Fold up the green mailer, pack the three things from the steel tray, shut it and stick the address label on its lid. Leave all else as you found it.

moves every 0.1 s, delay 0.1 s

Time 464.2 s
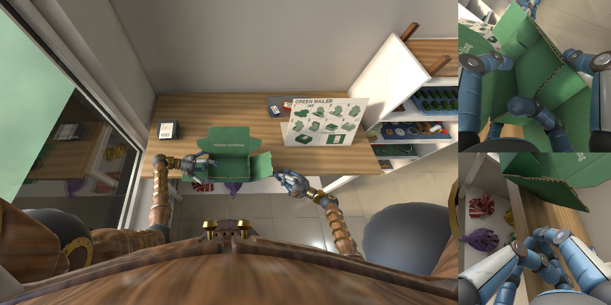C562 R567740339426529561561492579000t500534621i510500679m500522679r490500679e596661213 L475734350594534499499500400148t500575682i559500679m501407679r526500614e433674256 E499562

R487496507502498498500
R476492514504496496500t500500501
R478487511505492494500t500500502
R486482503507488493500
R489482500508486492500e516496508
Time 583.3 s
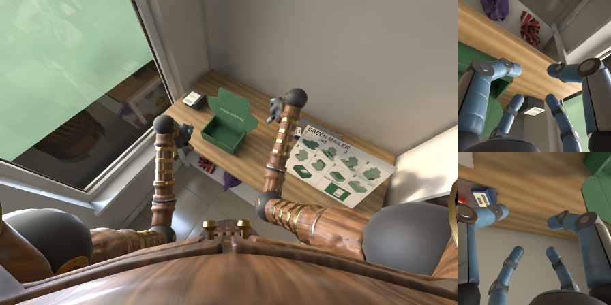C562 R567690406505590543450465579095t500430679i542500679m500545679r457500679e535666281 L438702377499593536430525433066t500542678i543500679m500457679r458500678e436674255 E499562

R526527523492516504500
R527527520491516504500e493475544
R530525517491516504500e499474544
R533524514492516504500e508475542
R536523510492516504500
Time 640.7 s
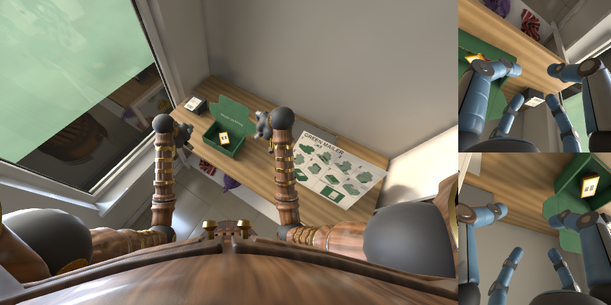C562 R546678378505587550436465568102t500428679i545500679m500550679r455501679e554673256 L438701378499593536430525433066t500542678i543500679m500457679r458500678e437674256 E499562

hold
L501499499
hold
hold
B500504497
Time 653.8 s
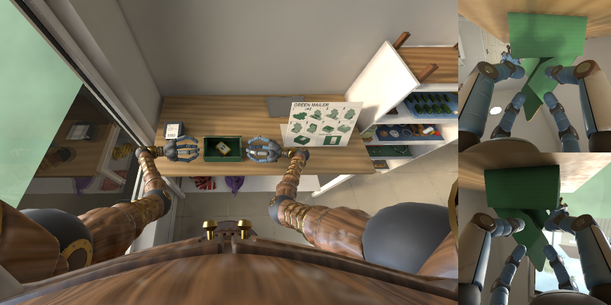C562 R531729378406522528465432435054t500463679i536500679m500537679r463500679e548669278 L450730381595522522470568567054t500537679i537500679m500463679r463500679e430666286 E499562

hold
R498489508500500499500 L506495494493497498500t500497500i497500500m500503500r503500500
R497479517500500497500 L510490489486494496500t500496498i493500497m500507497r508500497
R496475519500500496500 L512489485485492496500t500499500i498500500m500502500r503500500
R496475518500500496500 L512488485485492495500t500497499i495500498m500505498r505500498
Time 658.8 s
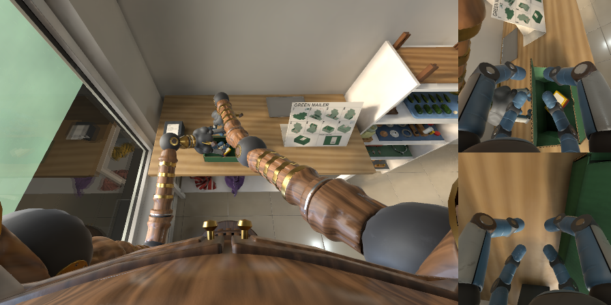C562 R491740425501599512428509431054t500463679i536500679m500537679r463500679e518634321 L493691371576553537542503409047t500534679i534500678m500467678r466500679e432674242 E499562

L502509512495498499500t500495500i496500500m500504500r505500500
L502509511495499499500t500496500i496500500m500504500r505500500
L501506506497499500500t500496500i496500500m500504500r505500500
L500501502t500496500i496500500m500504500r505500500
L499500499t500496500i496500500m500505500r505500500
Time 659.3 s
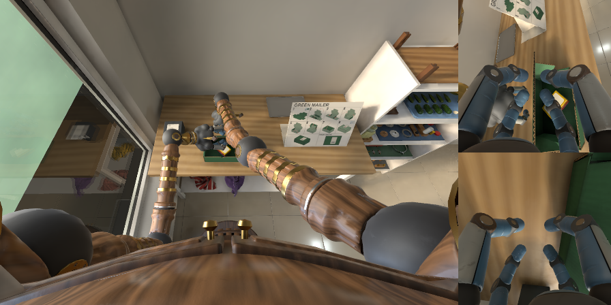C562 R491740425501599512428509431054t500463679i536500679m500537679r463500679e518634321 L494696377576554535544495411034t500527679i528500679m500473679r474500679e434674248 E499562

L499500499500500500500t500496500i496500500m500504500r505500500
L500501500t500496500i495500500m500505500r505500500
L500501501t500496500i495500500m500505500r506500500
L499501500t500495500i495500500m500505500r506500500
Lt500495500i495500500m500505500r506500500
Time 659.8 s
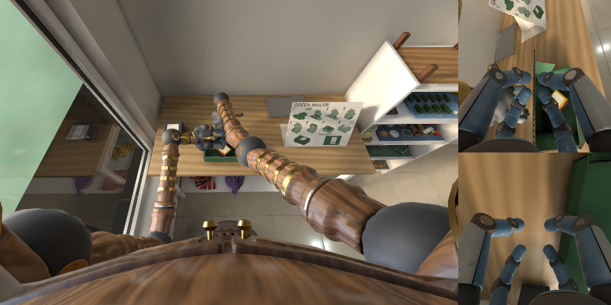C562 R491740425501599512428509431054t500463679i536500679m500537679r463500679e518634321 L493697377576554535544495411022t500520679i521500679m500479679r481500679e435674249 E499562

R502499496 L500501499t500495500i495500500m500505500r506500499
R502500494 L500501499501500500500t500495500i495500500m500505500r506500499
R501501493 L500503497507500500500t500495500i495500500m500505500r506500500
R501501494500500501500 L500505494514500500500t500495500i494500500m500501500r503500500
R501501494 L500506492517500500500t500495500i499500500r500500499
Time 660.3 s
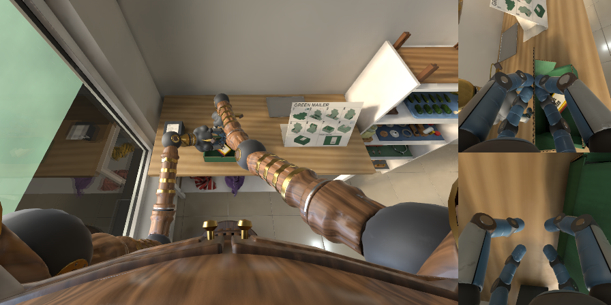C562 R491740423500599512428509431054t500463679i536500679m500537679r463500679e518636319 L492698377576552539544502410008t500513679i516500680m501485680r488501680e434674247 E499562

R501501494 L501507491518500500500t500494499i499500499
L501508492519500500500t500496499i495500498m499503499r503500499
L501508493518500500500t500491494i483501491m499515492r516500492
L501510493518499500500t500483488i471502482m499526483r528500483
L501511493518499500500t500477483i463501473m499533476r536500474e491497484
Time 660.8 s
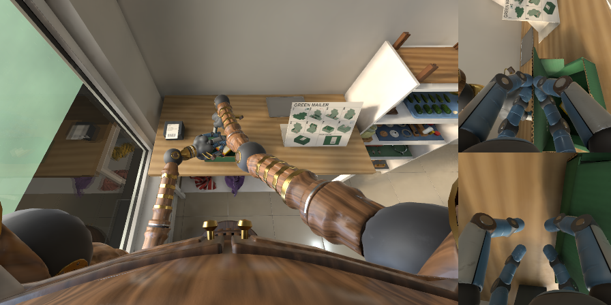C562 R491741422500599512428508432054t500463679i536500679m500537679r463500679e518638318 L492701374577535553544531416003t500510679i515499680m501487679r488500680e429673234 E499562

L501511493518500500500t500478485i464501474m499531478
L501511495519500500500i465502475
L501512496519500499500
L502513497518500500500
Ri501501500m501501500 L502513499518499500500r534499475
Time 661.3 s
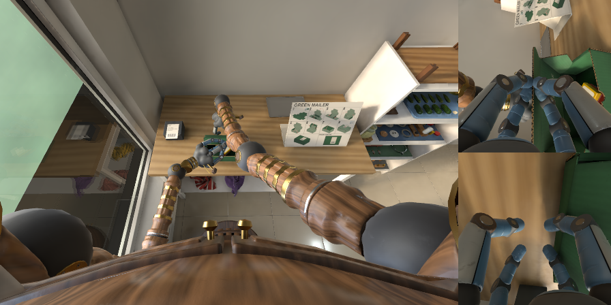C562 R491741423500599512428508432053t500463679i536499679m499536679r463500679e518637318 L492707372577515562544557431000t500509678i513497679m501489678r489501679e426672227 E499562

L501513500519499500500
Ri503502501 L501513501519500500500i466504476
Rm502502500 L501513503518500500500
L501513504518499500500
Ri504502501 L501512504518499500500
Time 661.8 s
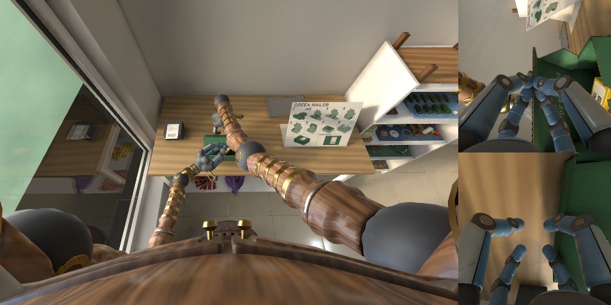C562 R491741423500599512428508432053t500463679i535499679m499535678r463500679e518637319 L492713372577492563545576454000t500509678i513498679m501489678r490500679e431673232 E499562

Rm502503501 L501512505518500500500m498529479
Ri504502501 L501512506518500500500
Rm502504501 L501511507518500501500t500479485
Ri504502501 L501510507517500501500
Rm502504501 L501505505510500500500
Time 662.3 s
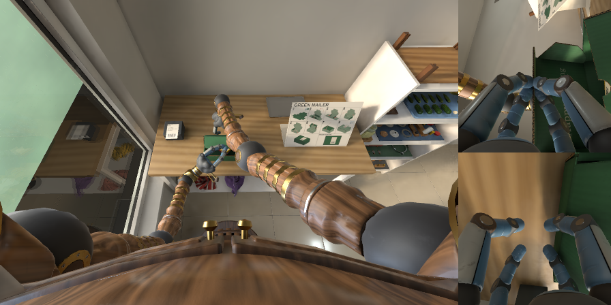C562 R491741423500599512428508432054t500463679i536500679m500536679r463500679e518637318 L492719374577471557546587483001t500509678i513498679m502488678r490500679e436674250 E499562

Ri505502501
Rm502503501
L500499500
hold
Rm502503501 Li467503476m496529479
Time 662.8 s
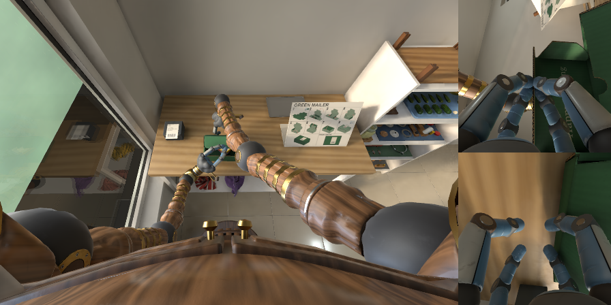C562 R491741423500599512428508432054t500463679i537500679m500537679r463500679e518637318 L492720374577467555546588488001t500509678i513498679m502488678r490500679e437673258 E499562

Lt500481487i471503481m497525483r529500480
L502500501t500492495i487501493m499511494r513500493
L502500501498500500500t500501500i501500500m500499500r499500500
L503501501496500500500t500501500
L504502501494500500500t500501499i501500499m499499499r498500499
L504504500492500500500t500502499i501500499m499499499r499500499
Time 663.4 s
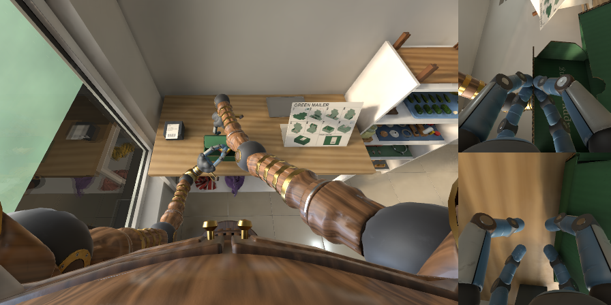C562 R491740423500599512428508431055t500463679i537500679m501537679r463500679e518637318 L492721375577469556546587485005t500511679i515498680m503486678r488499680e437673257 E499562

L503505499490500500500t500505499i503501499m498497499r496500499
L504506498487501501500t500511501i509502499m496490500r490500500
Ri502502501m501502500 L504505497485501501500t500513501i513502499m495485500r487501500
Rm500501500 L503504496484500500500t500510501i509501500m494485500
L502505495483499500500m493488500
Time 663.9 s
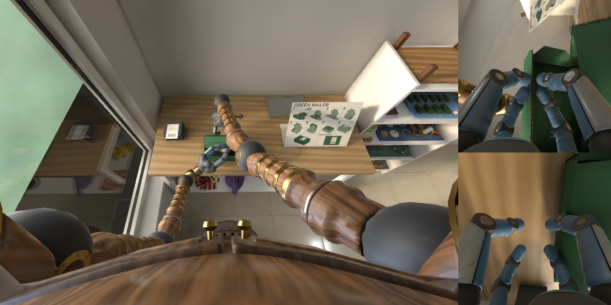C562 R491740423500599512428508431055t500463679i537500679m501538679r463500679e518637318 L493724374578482560545583467025t500521678i523499678m504476678r479500678e436674248 E499562

Ri502501501 L502505496483499501500t500502500
L501504496483500501500m491497500
L500502496482500500500i499500500m491500500
L500501497481499500500m490502501
L500500498482499500500m491504501
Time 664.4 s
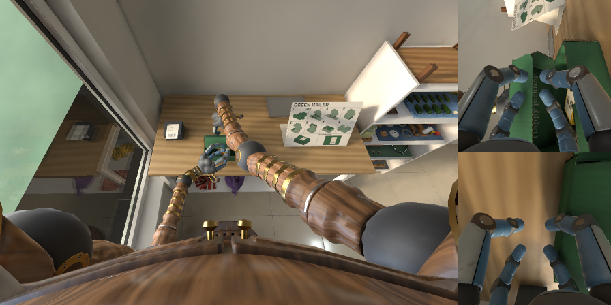C562 R491741423500599512428508431055t500463679i537500679m500538679r463500679e518637319 L494727372578503563544568442042t500526679i527500679m502464678r473500679e433674237 E499562

Rm501500501 L500501497484500500500m491504501
L501501497484500500500m493504501
Ri502501500 L501502497484500501500
Rm501500500 L501503497485500501500e494500502
L501504497487500500500m497500500
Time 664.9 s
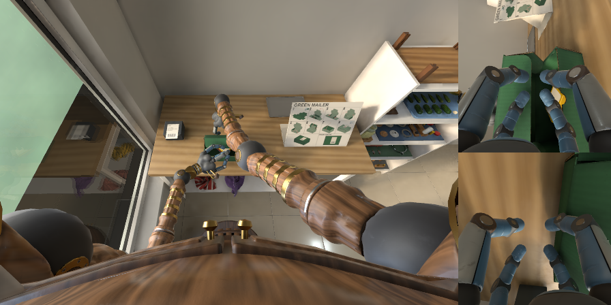C562 R491741423500599512428508431055t500463679i537500679m500537680r463500679e518637319 L494728371577523559544547424035t500526679i526500679m497471679r473500679e430673232 E499562

L501503498492500500500m498499501
Rm500500499 Lm499498501
Lm500498501
hold
Lm500498500
R501497497 Lm501497500
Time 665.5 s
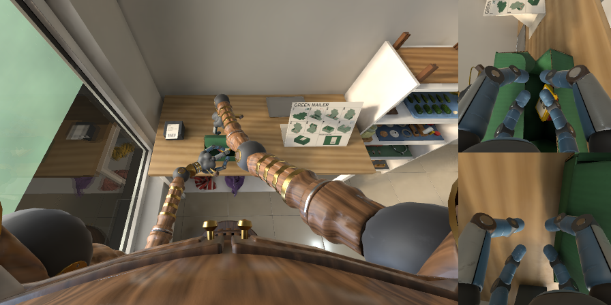C562 R491741423500599512428508431054t500463679i537500679m500537679r463500679e518637318 L493730370577531556544538419034t500526679i526500678m497472679r473500679e428673232 E499562

R502491495
R502488491e495509487 Lm501496501
R502488487e494511484 L502499499
R501487484i501500501
R501485482
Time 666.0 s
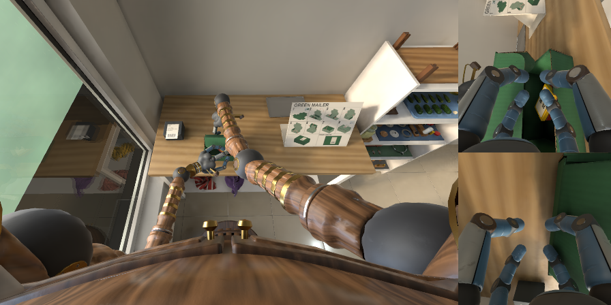C562 R491736419500599512428508431054t500463679i537500679m500536678r463500679e516642311 L494730370577531556544538419035t500526679i526500678m499471678r473500679e428673232 E499562

R501485481m501501501
R501487481i501502500 Lm500497502
R501491482
R501494483i502503500m503503501
R501497489m503504501 Lm500495502
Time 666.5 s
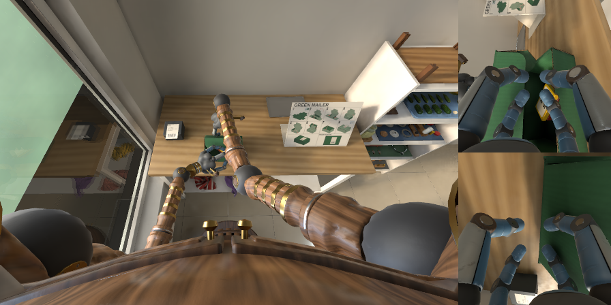C562 R491729411500599513428509432052t500463679i536499679m498534678r463500679e515650300 L494730370577531556544538419034t500526679i526500679m499473678r473500679e428673232 E499562

hold
R501500497m503505502 Lm500494502
hold
Rm504506502 Lm501494502
Ri503502501m504506501 Lm501493502
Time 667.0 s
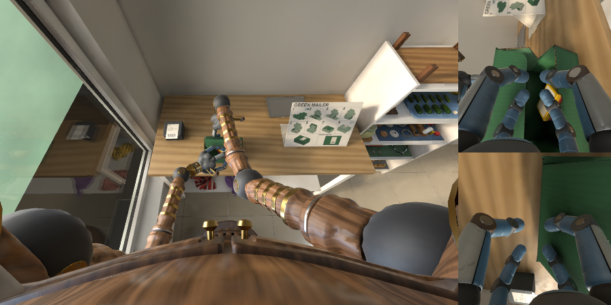C562 R491728408500599512427508432053t500463679i536500679m499535679r463500679e516652298 L494730370577531556544537419034t500526679i526500679m500473679r473500679e428673232 E499562

R502501496500501500500 L501499498500502500500
R504501495500502500500m504506501 L501499495500503500500
R505502493500502500500 L501500494
R503504492 L501502493
R502504492 L501503493500501500500m499495501
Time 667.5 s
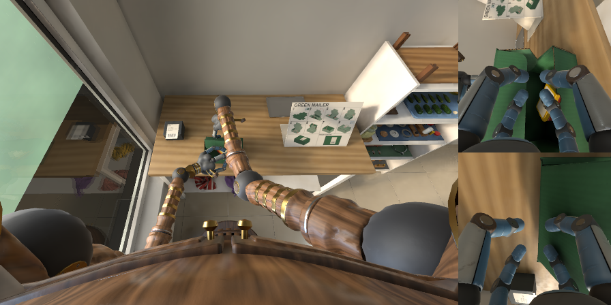C562 R492728407500599512426508434055t500463679i537501679m500538679r463500679e516652297 L494730368578531554543537418036t500526679i526500678m501470679r474500679e428673232 E499562

R501504493i503501500 L501504494
R501504493 L501504495
R501504493 L501504496m499496501r498500501
R501505493 L501505497m499497501
R501505492m505505502 L501506497
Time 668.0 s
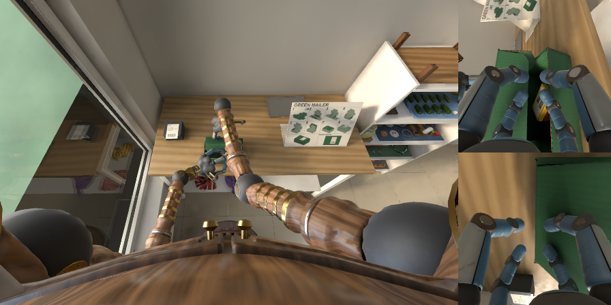C562 R492729405500599512426508434054t500463679i536499678m499536678r463500679e517654295 L494732365578531554542537417037t500526679i526500679m500470679r473500679e428672230 E499562

Ri504503502 L501504498
Ri505503502m505506502
Lm499496501
R501503497i505503503m506507503
Ri506503503
R501504496500501500500m506508503 L501499498m500496501
R501506494m506508502 L501498496500501500500
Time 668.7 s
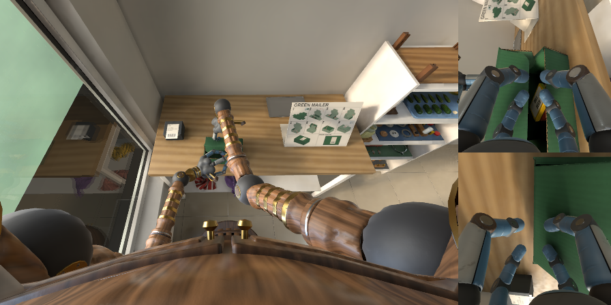C562 R492730404500599512425508434053t500463679i536500679m499536679r463500679e517655294 L493734364578531554542537417035t500526679i526500679m499471678r474500679e428672230 E499562

R501507494i506503502 L501500495
R501507494m506508502 L501504495500501500500m501496502
R501507493i507504502 L501506495
R501507493500500500500 L501507496
R501508494m505509503 L502506497m501495502
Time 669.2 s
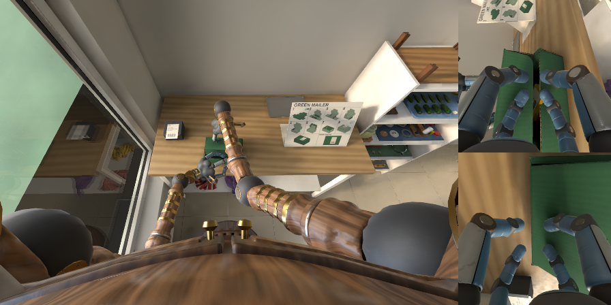C562 R492731403500599512425508435053t500463679i536499678m500536678r463500679e518655293 L493736361579531553541537417035t500526679i526500678m500472679r473500679e427672229 E499562

R501508494i507504503 L502505498
R501509494i507505503 L502503499
R501509494i508505503 L502502499
R501509494m505510503
Ri508506503 Lm502494502
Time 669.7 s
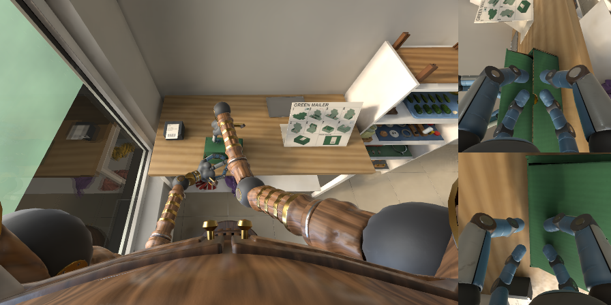C562 R492733402500599512425508435053t500463679i535499678m500535678r463500679e518656292 L493739360579531553542537417034t500526679i526500678m499472679r473500679e427672229 E499562

Ri509506504m506511504
Ri509507504 Lm502493502
Ri510507504m506512504
R501508495 L501499500m502492502
R501509494i510507504 L501499498
R501510493i511508504m506513504 L501498495m503491502
R501511493 L501496494m503491503
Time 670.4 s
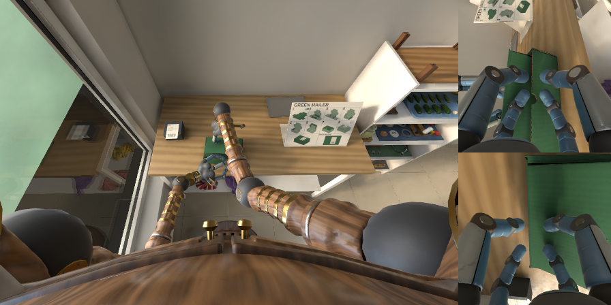C562 R492733402500599512425508435053t500463679i535499678m500535678r463500679e518656292 L493739360579531553542537417034t500526679i526500678m499473678r473500679e427672229 E499562

R501511493 L501496492
R501510493m505513504 L501496489
R501506496m501506502 L492493483m499503499
R501505497i504502501m500503501 L480488479m498508498
R501506496i503501501m500502501 L473486476m498508498
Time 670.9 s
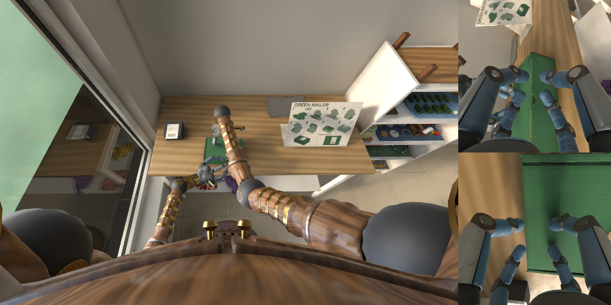C562 R492736400500599512425508434062t500463679i541505681m505544681r463500679e519657291 L491737354579531553541537417042t500526679i526500679m502465681r473500679e425671223 E499562

R501508496i503500500m499501500 L472485476
R501509497i502499500m498500500 L481489484
R501510497i502499500m498500500 L493496494
R502510498i502500501m498500501
Rm498500501 L502500501
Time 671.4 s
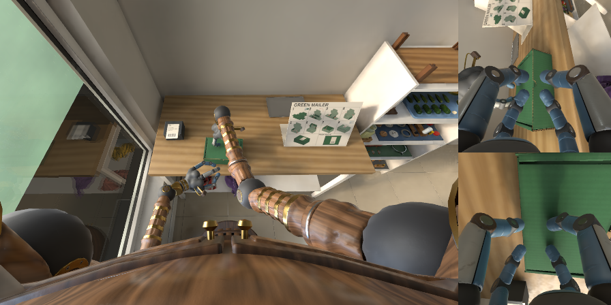C562 R492737400500599511425507434058t500463679i539501679m502540679r463500679e519657292 L480731346579531553541537417034t500526679i526500678m500473679r473500679e422668213 E499562

R502509500i502501502
Rm498499502
Ri501501502
Ri501501502m498499501
R503508500t500502500m498499501r502500500
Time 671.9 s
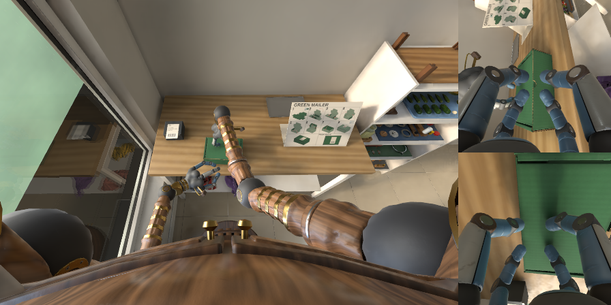C562 R491737400500599510425507434056t500463679i538500679m501538679r463500679e519657293 L480731346579531553541537417034t500526679i526500678m500473679r473500679e422668214 E499562

R504496500502503500500t500506500i494501501m499494500r505500500e498502495 L489501508502496501500e498500500
R505478500502506500500i490500500r506500500e496502493 L472504520505489503500
R504470500501510500500t500506500i493499499m500493499r506500500 L462505525506486504500
R506478499500514500500t500505500i494500499m500494500r505500500 L461504524507485504500
R508488499500517501500t500504499i495500498m500495498r505500498 L462505524507485504500
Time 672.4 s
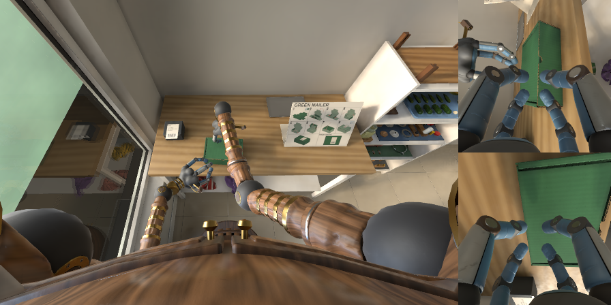C562 R493729399501599511418507444043t500470679i531500679m500532679r470500679e518657289 L467733355568529567552545427034t500526679i526500679m500473679r473500679e423668213 E499562

R509492500499518501500t500501500i499500500m500499500r501500500 L462506525507485504500
R509494500498518501500i499500500m500498500r501500500 L462506527507484504500
R508495501499518501500 L461507527507484504500
R508496500499517501500 L461507527506484504500
R508496499499517501500 L462506526506484504500
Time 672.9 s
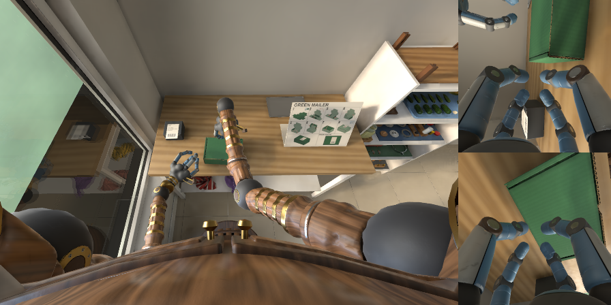C562 R497725399502600509403504475037t500472679i528500679m500528679r472500679e516656290 L444737371545523587566557451034t500526679i526500679m500473679r473500679e430671219 E499562

R509496499499518501500e493495504 L462505526507485504500
R509496500499518501500 L461506527507485504500
R508495500499517501500 L462506527506484504500
R509496500499517501500 L462506527506484504500
R508496499498517501500 L462506527506485504500
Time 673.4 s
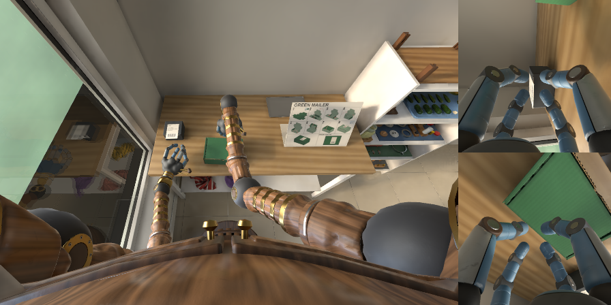C562 R502723400502600506400502509036t500472679i528500679m500528679r472500679e514655291 L421740387517513598572566479034t500526679i526500678m500473679r473500679e436673234 E499562

R508496499498517501500 L463505528506485504500
R509496500499517501500 L474503519504489503500
R509495500499517501500 L489501506
R508495499499518501500 L499499499500498501500
R508495498499518501500e493494506
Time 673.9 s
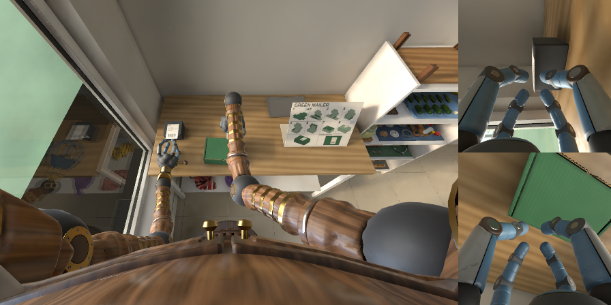C562 R506721399501600503409500542036t500472679i528500679m500528679r472500679e513653292 L407742397499505600571571497034t500526679i526500678m500473679r473500679e435674249 E499562

R509496499499517501500e493494506
R509496500499517501500
R509496500499517501500
R508496500499517501500
R506497499499512501500
